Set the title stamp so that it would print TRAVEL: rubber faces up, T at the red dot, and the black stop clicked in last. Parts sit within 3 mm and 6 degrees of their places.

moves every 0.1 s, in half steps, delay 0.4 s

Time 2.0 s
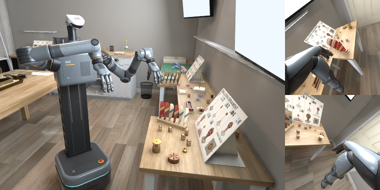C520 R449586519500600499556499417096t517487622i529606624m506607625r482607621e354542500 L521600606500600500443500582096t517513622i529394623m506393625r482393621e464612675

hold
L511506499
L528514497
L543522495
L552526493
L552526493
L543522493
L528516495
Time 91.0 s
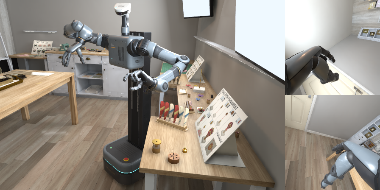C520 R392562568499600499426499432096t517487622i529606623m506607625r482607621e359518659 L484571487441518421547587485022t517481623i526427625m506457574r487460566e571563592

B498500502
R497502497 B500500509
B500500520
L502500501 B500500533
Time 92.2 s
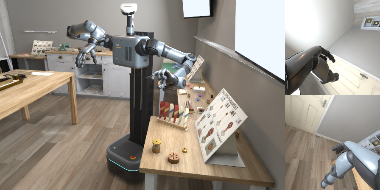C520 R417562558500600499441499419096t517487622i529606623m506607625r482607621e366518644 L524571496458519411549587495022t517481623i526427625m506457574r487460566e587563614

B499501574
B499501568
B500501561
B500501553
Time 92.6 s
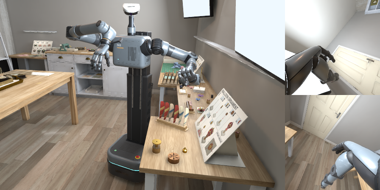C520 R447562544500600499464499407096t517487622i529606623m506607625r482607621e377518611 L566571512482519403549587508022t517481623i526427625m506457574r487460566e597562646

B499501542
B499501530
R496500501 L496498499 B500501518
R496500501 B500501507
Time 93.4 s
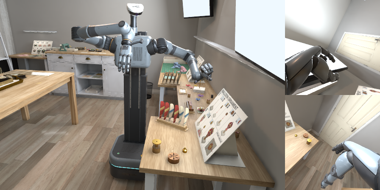C520 R478562539500600499488499401096t517487622i529606623m506607625r482607621e394518587 L602571538506518402545587519022t517481623i526427625m506457574r487460566e599563675

hold
hold
B500500500
R500506500 L500504500
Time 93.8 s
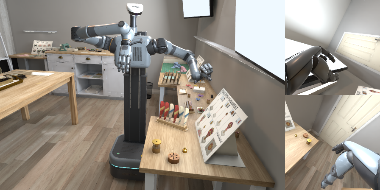C520 R478562539500600499488499401096t517487622i529606623m506607625r482607621e394518587 L601571538506519402545587519022t517481623i526427625m506457574r487460566e599563675

R500518500e500518500 L500518500e500518500
R500536500e500536500 L500536500e500536500
R500548500e500546500 L500548500e500546500
R500550500e500546500 L500550500e500546500
R500546500e500546500 L500546500e500546500
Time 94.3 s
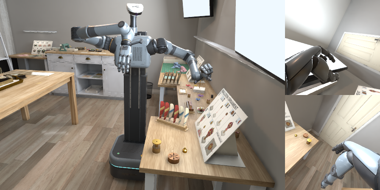C520 R478564539500600499488499401096t517487622i529606623m506607625r482607621e394520587 L601573538506519402545587519022t517481623i526427625m506457574r487460566e599564674

R500534500e500542500 L500534500e499542502
R500518500e500526500 L500516500e499526502
hold
hold
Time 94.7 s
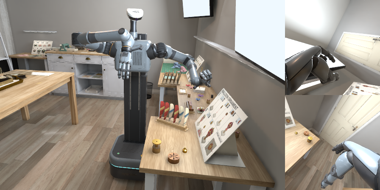C520 R478574539500600499488499401096t517487622i529606623m506607625r482607621e394530587 L601584538506519402545587519022t517481623i526427625m506457574r487460566e599574674

hold
hold
L510512515501498498500
L522524535501498496500
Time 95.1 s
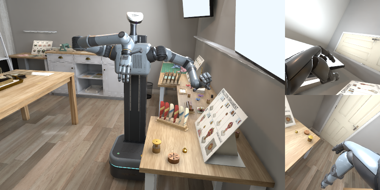C520 R478576539500600499488499401096t517487622i529606623m506607625r482607621e394533587 L601586538506518402545587519022t517481623i526427625m506457574r487460566e599578675

L534534551499496498500
L544542560496496499500
L550550561494496498500
L555554558497496497500e497490512
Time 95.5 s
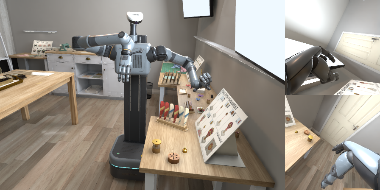C520 R478577539500600499488499401096t517487622i529606623m506607625r482607621e394533587 L603588541508519402546586520022t517481623i526427625m506457574r487460566e598576677

L560560547506496493500
L563564534513496491500
L562566517520496489500
L560564502528494489500
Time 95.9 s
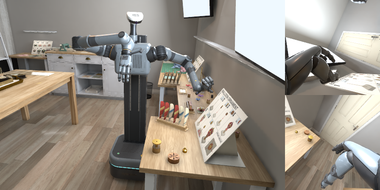C520 R478577539500600499488499401096t517487622i529606623m506607625r482607621e394533587 L614598554511516402547586519022t517481623i526427625m506457574r487460566e596575682

L553558488532494488500
L547552480534496491500
L541546472534498491500e524472457
L536544466533498492500e524472451
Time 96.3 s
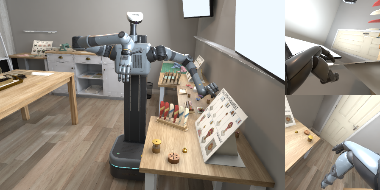C520 R478577539500600499488499401096t517487622i529606623m506607625r482607621e394533587 L628613559516529406553578533022t517481623i526427625m506457574r487460566e599572678

L530538465531496494500e522476450
L523530467526496495500e516482457
L518522474522498496500e512488464
L512514478516498496500e507488473
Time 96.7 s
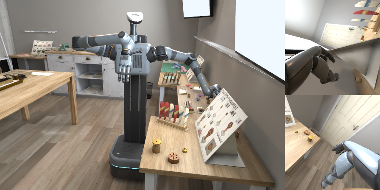C520 R478577539500600499488499401096t517487622i529606623m506607625r482607621e394533587 L636623554520547414557566549022t517481623i526427625m506457574r487460566e603569671

R499500502 L506506487e504494485
Le501500496
L500500500502500501500
hold
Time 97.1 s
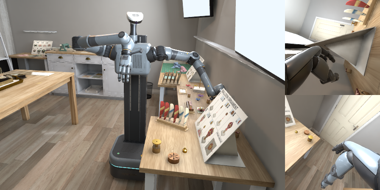C520 R478577539500600499488499401096t517487622i529606623m506607625r482607621e394533587 L642629548523561424558554561022t517481623i526427625m506457574r487460566e606565662

L500500500500500500500
L501500496
L504502476502496499500
L508506455504492499500
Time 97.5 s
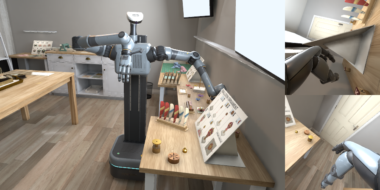C520 R478577539500600499488499401096t517487622i529606623m506607625r482607621e394533587 L642630547524562426558552562022t517481623i526427625m506457574r487460566e607564659

L511510437511490499500
L509510428517492498500
L508510425523494498500
L506512425525496499500
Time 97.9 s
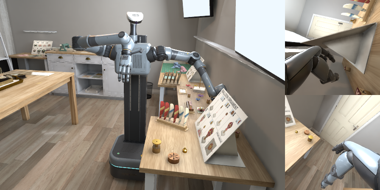C520 R478577539500600499488499401096t517487622i529606623m506607625r482607621e394533587 L643631542526563427556551565022t517481623i526427625m506457574r487460566e607566656

L504514424525496499500
L503518426528498497500e492504409
L501522430530498498500e483512410
L496522432528500497500e475518410
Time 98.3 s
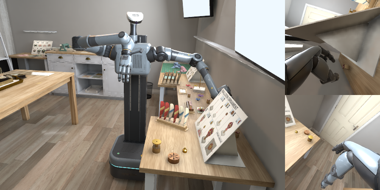C520 R478577539500600499488499401096t517487622i529606623m506607625r482607621e394533587 L645633528530572437554541573022t517481623i526427625m506457574r487460566e608566646

L492518444523500498500e475518418
L490512460517500498500e476514442
L493504479511500499500
hold
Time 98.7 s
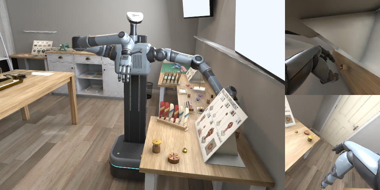C520 R478577539500600499488499401096t517487622i529606623m506607625r482607621e394533587 L647639512533583456553523582022t517481623i526427625m506457574r487460566e605568621

R499500502
hold
L500502500
L504512501498498499500
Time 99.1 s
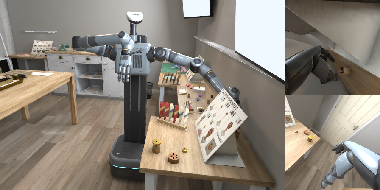C520 R478577539500600499488499401096t517487622i529606623m506607625r482607621e394533587 L646640507534587463553515583022t517481623i526427625m506457574r487460566e602570613

L508522502498494501500
L508530502499494502500
L506534500500496500500
L502530501
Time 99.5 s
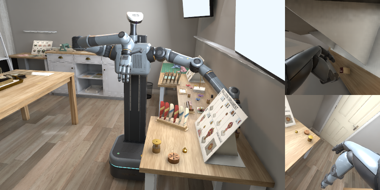C520 R478577539500600499488499401096t517487622i529606623m506607625r482607621e394533587 L646641507534586463553515584022t517481623i526427625m506457574r487460566e601571613

L500522500
L500512500
hold
hold
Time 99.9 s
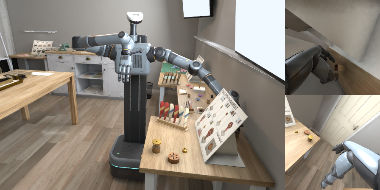C520 R478577539500600499488499401096t517487622i529606623m506607625r482607621e394533587 L647648507535587464550516585022t517481623i526427625m506457574r487460566e599576611

Lt500498500i500502500
Lt500496500i499505500
hold
Lt500497500i499505500
Lt500497500i499505500
Li499505500
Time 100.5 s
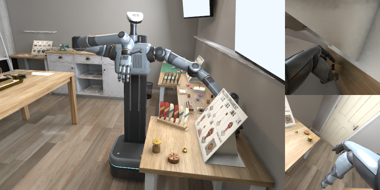C520 R478577539500600499488499401096t517487622i529606623m506607625r482607621e394533587 L647649507535586464550516585020t517479623i526429625m506457574r487460566e598578610

Lt500497500i499505500
Lt500497500i499505500
Lt500497500i499505500
Lt500496500i499505500
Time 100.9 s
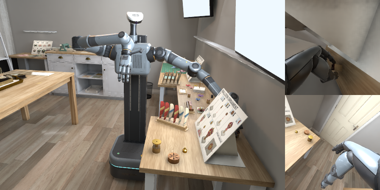C520 R478577539500600499488499401096t517487622i529606623m506607625r482607621e394533587 L647649507535586464550516585014t517476623i525434625m506457574r487460566e598578610

Lt500501500i500502499
Lt501495499i500506498r500500499
Lt501490498i499510496m500500497r500500497
Lt501486497i499512496
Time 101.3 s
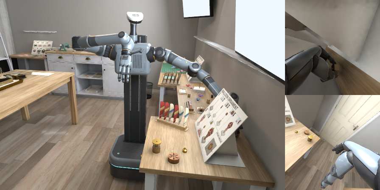C520 R478577539500600499488499401096t517487622i529606623m506607625r482607621e394533587 L647649507535586464550516585008t517473623i525440625m506457574r487460566e598578610

Lm500500497r500500497
L498494499t502487497i499513496m500500497r500500497
L500490500i499513495m500500497r500500497
L501484502m500500497r500500497
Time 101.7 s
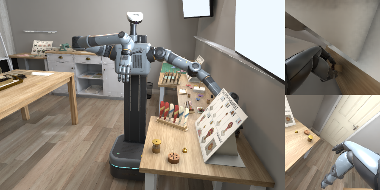C520 R478577539500600499488499401096t517487622i529606623m506607625r482607621e394533587 L647649507535586464550516585007t516472623i525441625m506457573r487460565e598578610

L499478502t503487497m500500497r500500497
L498478499
L500480500m500500497r500499498
hold
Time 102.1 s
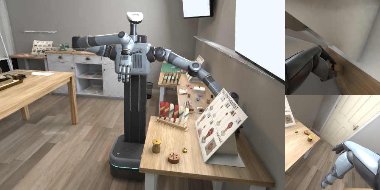C520 R478577539500600499488499401096t517487622i529606623m506607625r482607621e394533587 L647648507535586464550516585006t515472623i524442625m506456569r487460560e599576611

L500496500
Lm500499498r500499499
hold
hold
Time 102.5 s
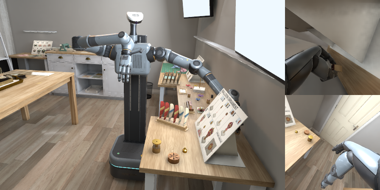C520 R478577539500600499488499401096t517487622i529606623m506607625r482607621e394533587 L647644507535586464550516585006t515472623i524442625m506456565r487459558e601573612

L504498507495502496500
L510492517488504492500
L514478539480506488500
L514462556475508487500
L513450566473508484500
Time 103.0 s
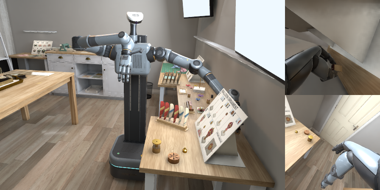C520 R478577539500600499488499401096t517487622i529606623m506607625r482607621e394533587 L647644507535586463550516585006t515472623i524442625m506455563r487458557e601573612

L512450572473508484500t504487496r500499499e517492604
L508454577473508484500
L505462580475508485500
L502472585477506485500
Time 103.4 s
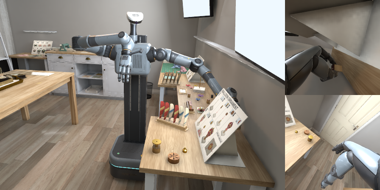C520 R478577539500600499488499401096t517487622i529606623m506607625r482607621e394533587 L650638515540576449556524579006t515472623i524442625m506455563r487458557e605572625

L495482588479506486500
L487486586479510484500
L479484584481512485500
L473474576482514489500
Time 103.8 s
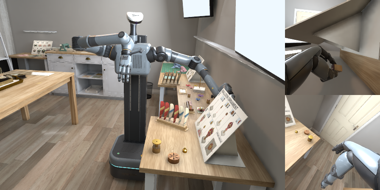C520 R478577539500600499488499401096t517487622i529606623m506607625r482607621e394533587 L651628531544561434564531570006t516472623i525442625m506455563r486457556e607572648

L466462565479518492500
L461452554478522496500
L457446542479522501500
L455444537481520503500
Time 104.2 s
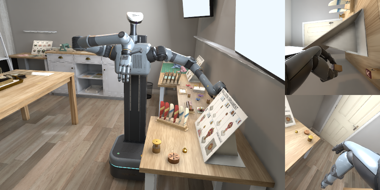C520 R478577539500600499488499401096t517487622i529606623m506607625r482607621e394533587 L646623551543544422573533559006t516472623i525442625m506455563r486457556e601576671

L455446535482518504500e480498536
L460456533487514503500e474512534
L465468528493508502500e473518532
L481484518
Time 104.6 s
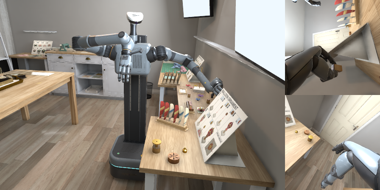C520 R478577539500600499488499401096t517487622i529606623m506607625r482607621e394533587 L637611560532531410581540543006t516472623i525442625m506455563r486457556e597573681

L494496507498502501500
hold
L501502498
hold
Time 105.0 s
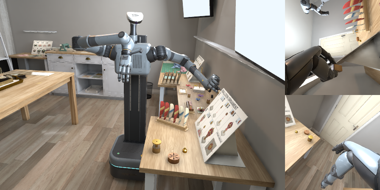C520 R478577539500600499488499401096t517487622i529606623m506607625r482607621e394533587 L630604566526526407583543535006t516472623i525442625m506455563r486457556e593574687

hold
R500494500 L499494502
R500482500e500480500 L500482500e500482500
R500466500e500462500 L500466500e500464500
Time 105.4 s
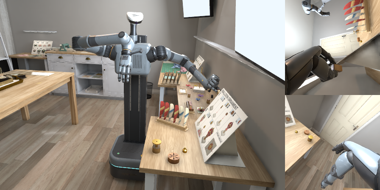C520 R478577539500600499488499401096t517487622i529606623m506607625r482607621e394533587 L630604566525525407583544534006t516472623i525442625m506455563r486457556e592575688

R499454502e500454500 L498454499e500454500
R498450501e500454500 L499450502e499454502
R498450499e500454500 L500450500e499454502
R500460500e500458500 L500460500e500458500
R502476501e500470500 L498474499e501468498
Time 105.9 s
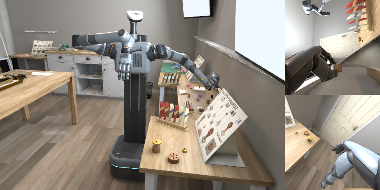C520 R478571539500600499488499401096t517487622i529606623m506607625r482607621e394526587 L630598566525525407583544534006t517472623i525442625m506455563r486457556e592569688

Le501488498
hold
hold
hold
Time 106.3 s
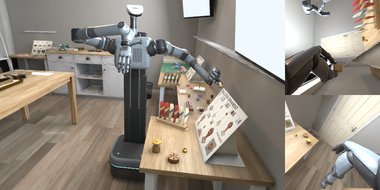C520 R478562539500600499488499401096t517487622i529606623m506607625r482607621e394519587 L630589566525526407583544534006t516472623i525442625m506455563r486457556e592561688

hold
L500500500
L501506498502498501500
L501514496505492504500
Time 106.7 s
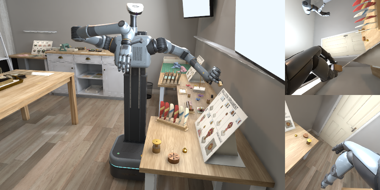C520 R478561539500600499488499401096t517487622i529606623m506607625r482607621e394518587 L630588566525525407583544534006t517472623i525442625m506455563r486457556e592560688

L502524494509486506500e488516507
L502532494511482507500e481528507
L502540494514476510500e476534510
L500546494517472513500e472538511
L499550496520466518500e468540512
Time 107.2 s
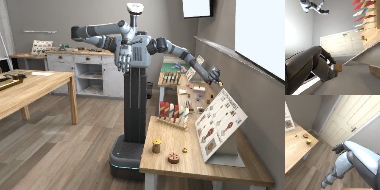C520 R478561539500600499488499401096t517487622i529606623m506607625r482607621e394517587 L630591565529529409580545540006t517472623i525442625m506455563r486457556e591561688

L500550500521462522500e464540511
L499548504520458526500
L496544507519454528500
L494540513518450532500
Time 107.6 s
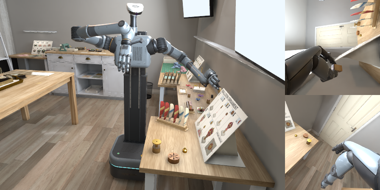C520 R478561539500600499488499401096t517487622i529606623m506607625r482607621e394518587 L631600564541541419568545558006t517472623i525442625m506455563r486457556e587567690

L495536519514448533500e467530506
L491530525511446534500e472526503
L490522528507446535500e477520502
L488518530505446535500e479518501
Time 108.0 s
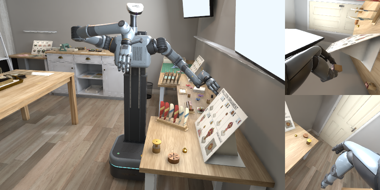C520 R478561539500600499488499401096t517487622i529606623m506607625r482607621e394517587 L631612566555564446530545584006t517472623i525442625m506455563r486457556e578577692

L487512534502448532500e477518500
L486506536498450529500e475520499
L486504536495452526500e473522499
L487502534494458521500e474520497
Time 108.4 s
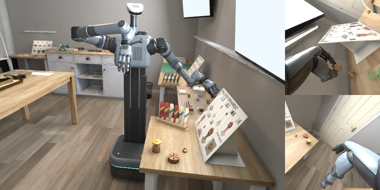C520 R478561539500600499488499401096t517487622i529606623m506607625r482607621e394518587 L629618572553579469489542590006t517472623i525442625m506455563r486457556e574581692

L488498530495464517500e476518498
L489498524497472512500e480514497
L491498516498482508500e488508499
L496500507499492504500
